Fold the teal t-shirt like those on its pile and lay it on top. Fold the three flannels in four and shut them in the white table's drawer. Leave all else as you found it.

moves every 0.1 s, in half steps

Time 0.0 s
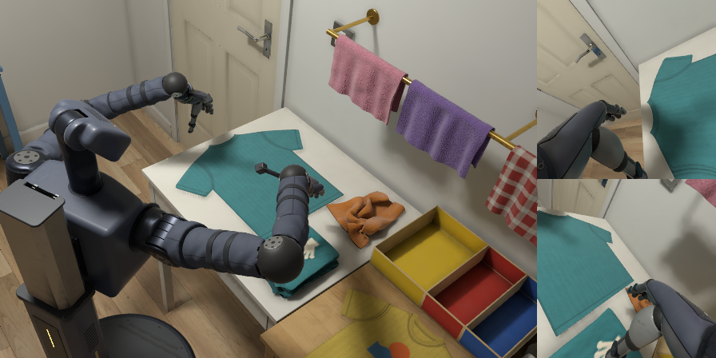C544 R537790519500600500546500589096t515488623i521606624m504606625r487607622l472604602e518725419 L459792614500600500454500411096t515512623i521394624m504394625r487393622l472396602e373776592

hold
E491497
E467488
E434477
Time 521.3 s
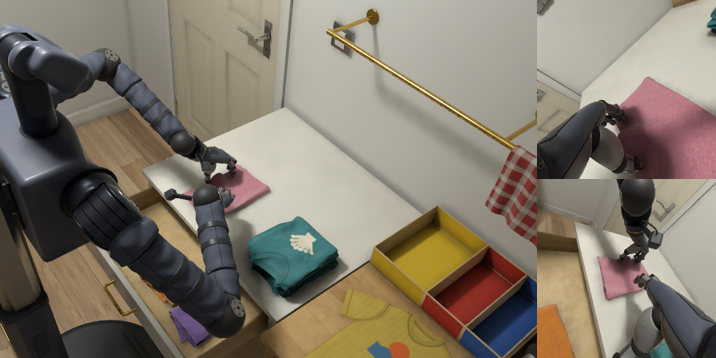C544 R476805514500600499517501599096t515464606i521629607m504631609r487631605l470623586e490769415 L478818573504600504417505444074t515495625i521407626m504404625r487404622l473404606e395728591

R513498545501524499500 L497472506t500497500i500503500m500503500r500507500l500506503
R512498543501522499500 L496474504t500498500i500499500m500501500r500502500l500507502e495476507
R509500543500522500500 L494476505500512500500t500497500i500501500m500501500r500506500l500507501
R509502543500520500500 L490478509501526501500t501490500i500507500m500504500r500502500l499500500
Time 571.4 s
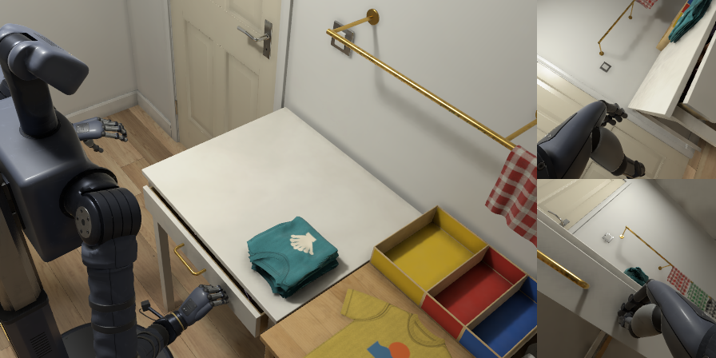C544 R483845481566550556539414532000t514541624i522549625m504550625r487550621l472553609e436785392 L389807596548579539416554495083t515503624i521404625m504404625r488404622l472403606e306713579

Ri500501500
R504500504
hold
hold
hold
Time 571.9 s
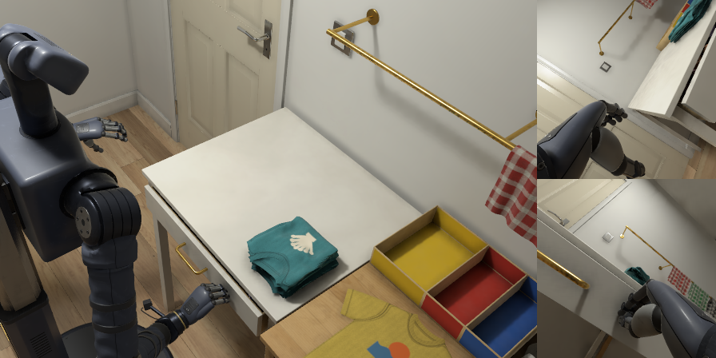C544 R484845481566550556539414532000t514541624i522550625m504550625r487550621l472553609e436785393 L389807596548579539416554495083t515503624i521404625m504404625r488404622l472403606e306713579

R504500504
R508500506
R510500508
R510500508
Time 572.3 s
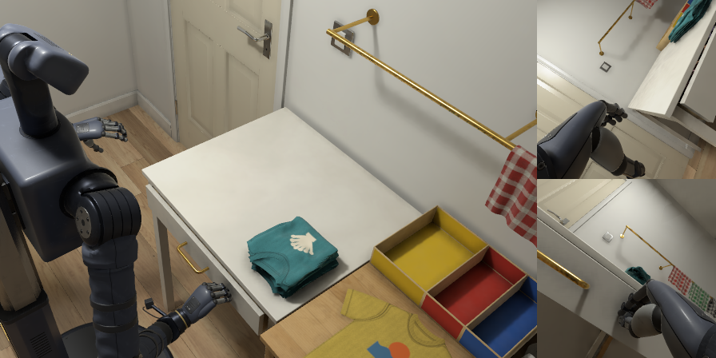C544 R485845482566550556539414532000t514541624i522550625m504550625r487550621l472553609e436786393 L389807596548579539416554495083t515503624i521404625m504404625r488404622l472403606e306713579

R508500506
R508500506
R510500508
R510500508
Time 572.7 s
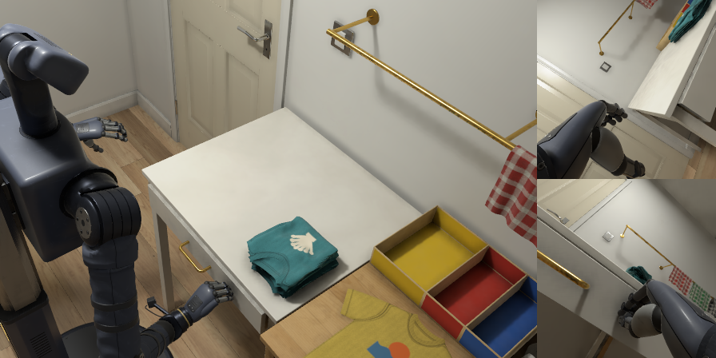C544 R487845484566550556539414532000t514541624i522550625m504550625r487550621l472553609e437786394 L389807596548579539416554495083t515503624i521404625m504404625r488404622l472403606e306713579

R510500508
R508500506
R508500506
R508500506
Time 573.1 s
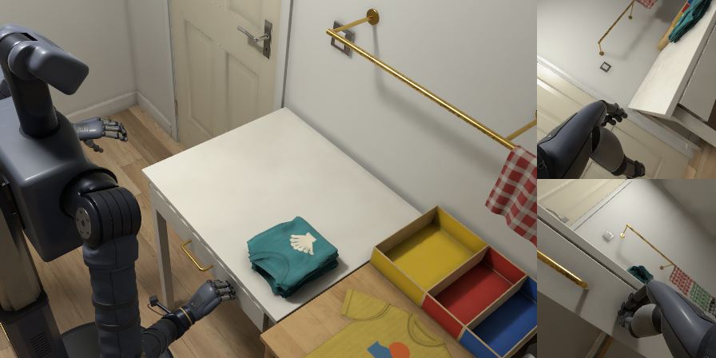C544 R488845485566550556539414532000t514541624i522550625m504550625r487550621l472553609e438786395 L389807596548579539416554495083t515503624i521404625m504404625r488404622l472403606e306713579

R510500508
R510500508
R510500508
R508500509
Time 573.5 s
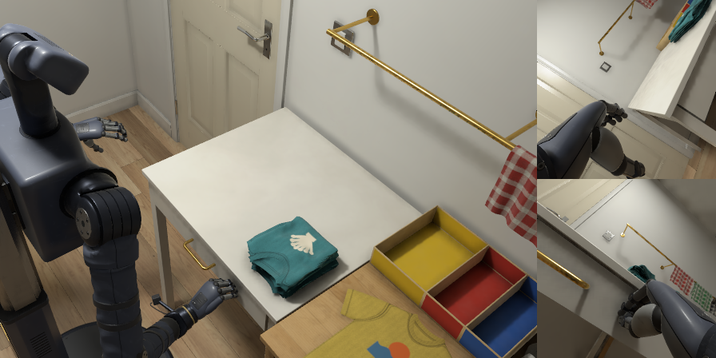C544 R490845486566550556539414532000t514541624i522550625m504550625r487550621l472553609e438787396 L389807596548579539416554495083t515503624i521404625m504404625r488404622l472403606e306713579

R507500507
R508500506
R508500506
R510500508
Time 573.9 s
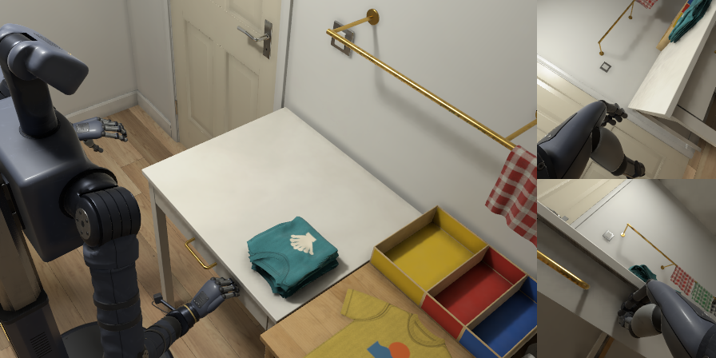C544 R491845487566550556539414532000t514541624i522549625m504549625r487550621l472553609e439787397 L389806596548579540416554495083t515503624i521404625m504404625r488404622l472403606e306713579

R511500509
R501502501
hold
hold
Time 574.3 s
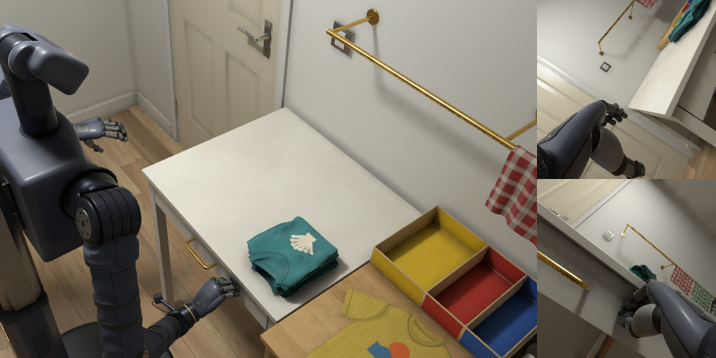C544 R491845487566550556539414532000t514541624i522549625m504549625r487550621l472553609e439787397 L389807596548579539416554495083t515503624i521404625m504404625r488404622l472403606e306713579

hold
hold
hold
R500500500
R490500492t500497500i501507502m500505501r500506502l499504502
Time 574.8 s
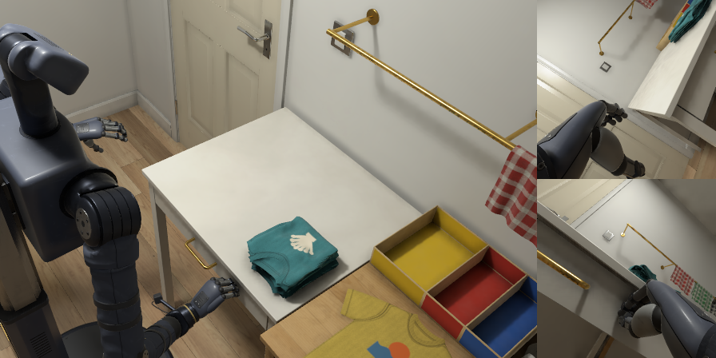C544 R490845487566550556539414532000t514541624i522550625m504550625r487551621l472553609e439787397 L389807596548579539416554495083t515503624i521404625m504404625r488404622l472403606e306713579

R480498483t500479502i502524504m499523503r499522504l497519503
R471498477t500460501i501539502m500534502r499539501l498532501
R473498476t501461499i500536499m500533499r501532499l501534496
R474498477t501476498i498523497m501520498l502520496
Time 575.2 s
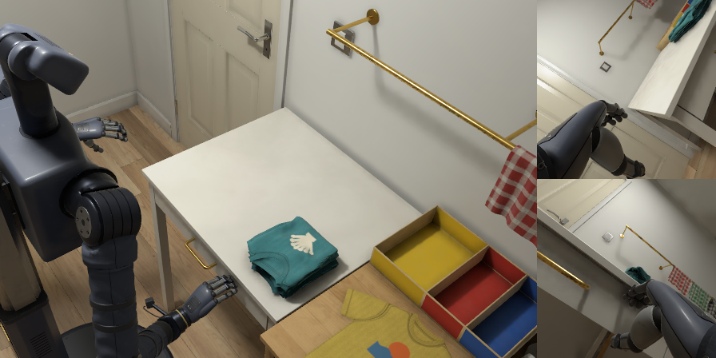C544 R485845482566550556539414532072t514502625i523591627m504586627r487589623l471589609e436786393 L389807596548579539416554495083t515503624i521404625m504404625r488404622l472403606e306713579

R476496479m500513498r501511498l503509497
R476496479499498501500m500507499l501506497
R477494478497496503500r500504499
R480490475496494504500
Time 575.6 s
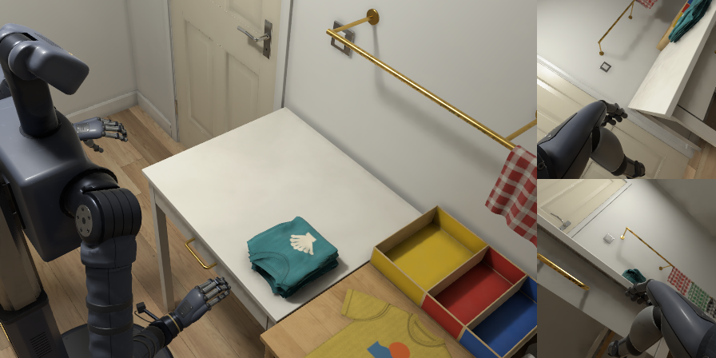C544 R480844477564552556539415534085t515497624i522597626m504595625r488596622l473594607e434783388 L389807596548579539416554495083t515503624i521404625m504404625r488404622l472403606e306713579

R483488472496494504500t500501500i499499499
R486484472497494503500
R489482470497494503500
R490478468497494503500
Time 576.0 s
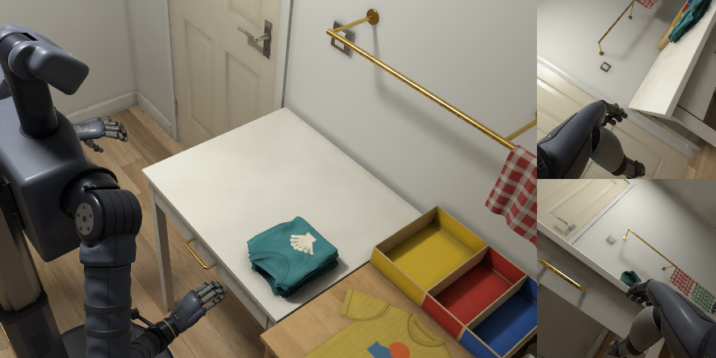C544 R477841472561555557540417538083t515498624i521596625m504596625r488596622l473594607e434777380 L389807596548579539416554495083t515503624i521404625m504404625r488404622l472403606e306713579

R492476467497496503500
R493474466497496506500e518464460
R495472464497494506500
R496470463497494503500
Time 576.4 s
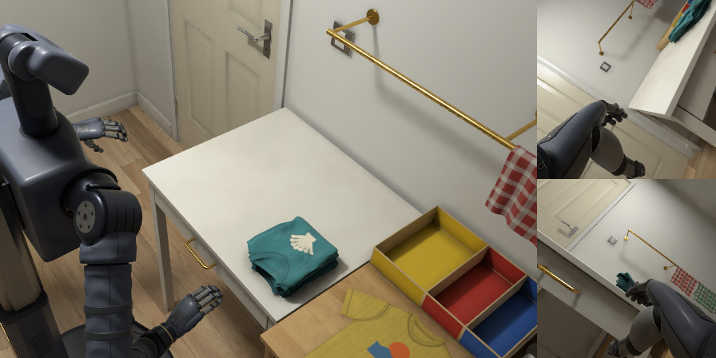C544 R475834463556559558541419542083t515498624i521596625m504596625r488596622l473594607e438769371 L389807596548579539416554495083t515503624i521404625m504404625r488404622l472403606e306713579

R498468462497496503500
R499466460497496503500
R502468463497494503500
R501480477
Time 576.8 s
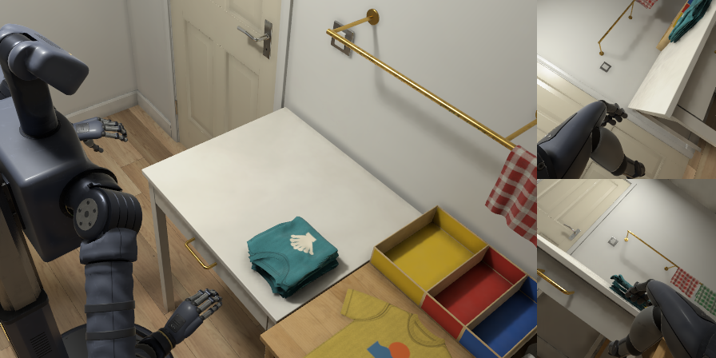C544 R475828455553562559541421546083t515498624i521596625m504596625r488596622l473594607e442759364 L389807596548579539416554495083t515503624i521404625m504404625r488404622l472403606e306713579

hold
hold
hold
hold
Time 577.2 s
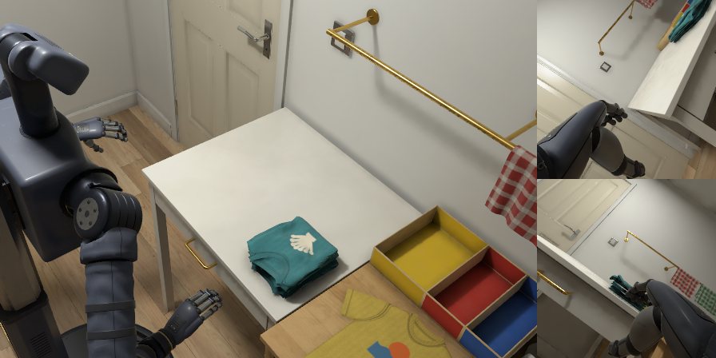C544 R475827455553561559541421546083t515498624i521596625m504596625r488596622l473594607e443758363 L389807596548579539416554495083t515503624i521404625m504404625r488404622l472403606e306713579

hold
hold
hold
hold
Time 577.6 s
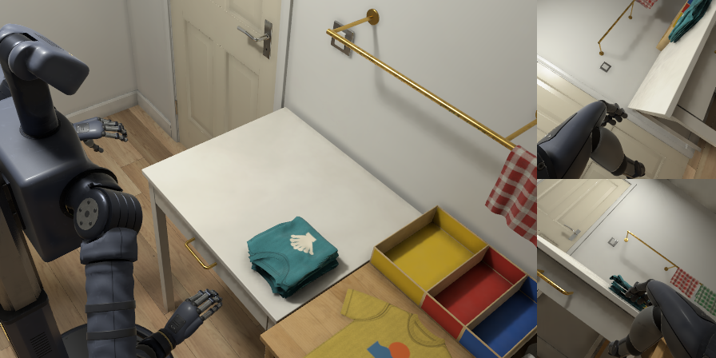C544 R475827455553561559541421546083t515498624i521596625m504596625r488596622l473594607e443758363 L389807596548579539416554495083t515503624i521404625m504404625r488404622l472403606e306713579

hold
hold
hold
hold
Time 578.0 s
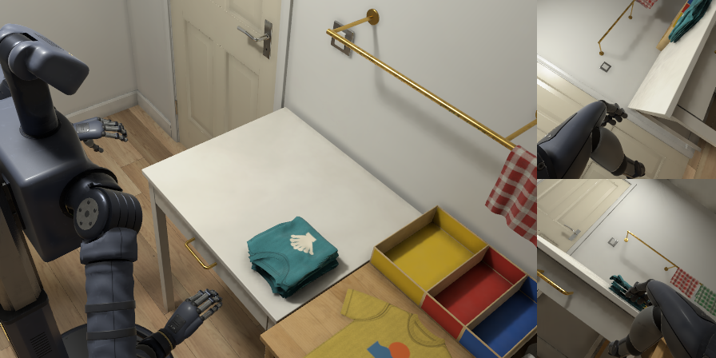C544 R475827455553561559541421546083t515498624i521596625m504596625r488596622l473594607e443758363 L389807596548579539416554495083t515503624i521404625m504404625r488404622l472403606e306713579

done
